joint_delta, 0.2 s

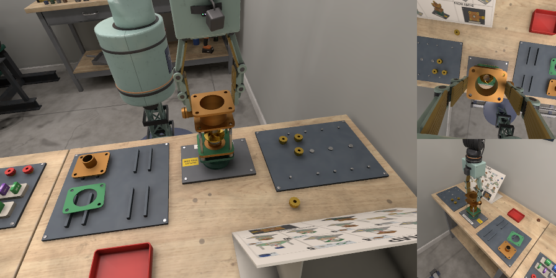R joints 69 31 116 1 32 21, 276 -618 233, 1 0 -100, -100 0 -1, 101. Torso joints 243. Camera 234 -1087 563, 4 70 -71, 99 -12 -7

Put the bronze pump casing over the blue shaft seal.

R499498499496503505490
